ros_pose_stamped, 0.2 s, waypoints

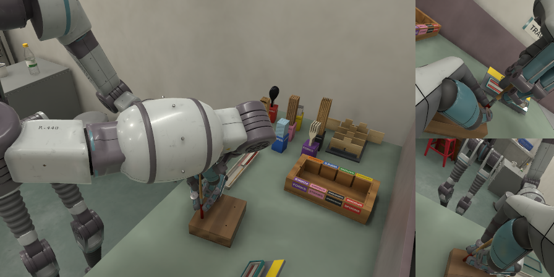R 580 239 150, 0 2 -100, -100 -8 0, 5, tips 21 40 153, 24 76 155, 9 55 93. L 579 245 84, 47 -81 -35, -87 -50 -1, 0, tips 21 -45 153, 24 -69 155, 9 -56 78. Camera 976 -158 706, -56 59 -58, 73 68 0
right_pose: {position: {x: 0.5796, y: 0.2385, z: 0.1504}, orientation: {x: -0.733, y: 0.680, z: 0.007, w: 0.004}}
right_gripper: {position: 0.0053}
right_thumb: {thumb_x: 0.0212, thumb_y: 0.0398, thumb_z: 0.1528}
right_index: {index_x: 0.0236, index_y: 0.0764, index_z: 0.1548}
right_middle: {middle_x: 0.0088, middle_y: 0.0545, middle_z: 0.0928}
left_pose: {position: {x: 0.5787, y: 0.2448, z: 0.0838}, orientation: {x: 0.710, y: -0.411, z: 0.496, w: 0.284}}
left_gripper: {position: 0.0000}
left_thumb: {thumb_x: 0.0215, thumb_y: -0.0452, thumb_z: 0.1529}
left_index: {index_x: 0.0245, index_y: -0.0688, index_z: 0.1549}
left_middle: {middle_x: 0.0086, middle_y: -0.0555, middle_z: 0.0784}

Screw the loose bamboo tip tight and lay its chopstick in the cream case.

right_pose: {position: {x: 0.5798, y: 0.2381, z: 0.1503}, orientation: {x: -0.732, y: 0.681, z: 0.003, w: 0.003}}
right_gripper: {position: 0.0055}
right_thumb: {thumb_x: 0.0213, thumb_y: 0.0399, thumb_z: 0.1528}
right_index: {index_x: 0.0235, index_y: 0.0763, index_z: 0.1548}
right_middle: {middle_x: 0.0088, middle_y: 0.0546, middle_z: 0.0929}
left_pose: {position: {x: 0.5787, y: 0.2445, z: 0.0837}, orientation: {x: 0.710, y: -0.411, z: 0.496, w: 0.284}}
left_thumb: {thumb_x: 0.0233, thumb_y: -0.0566, thumb_z: 0.1495}
left_index: {index_x: 0.0267, index_y: -0.0558, index_z: 0.1502}
left_middle: {middle_x: 0.0086, middle_y: -0.0555, middle_z: 0.0783}
